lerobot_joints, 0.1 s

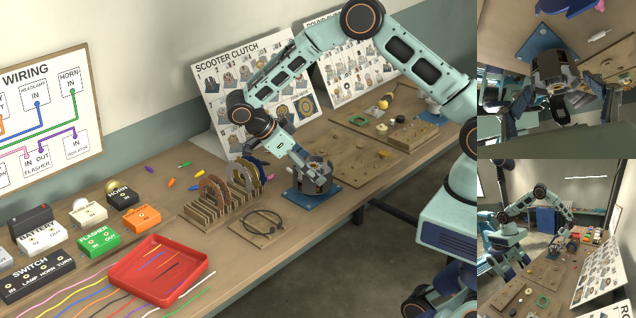R joints -3 51 22 88 -35 88 -11, 440 26 902, -44 -52 -73, 77 -64 0, 119. Torso joints 354. Base. Camera -227 1211 1778, 52 -67 -53, -80 -60 -2
{"j1.pos": -3.1, "j2.pos": 51.5, "j3.pos": 22.1, "j4.pos": 87.5, "j5.pos": -34.6, "j6.pos": 87.8, "j7.pos": -10.9, "grip.pos": 86, "t1.pos": 354.2, "forward.pos": 0.0, "left.pos": 0.0, "turn_left.pos": 0.0}

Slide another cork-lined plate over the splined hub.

{"j1.pos": -2.9, "j2.pos": 49.8, "j3.pos": 22.3, "j4.pos": 88.5, "j5.pos": -34.6, "j6.pos": 87.9, "j7.pos": -11.2, "grip.pos": 86, "t1.pos": 354.4, "forward.pos": -0.1, "left.pos": -0.2, "turn_left.pos": 0.0}
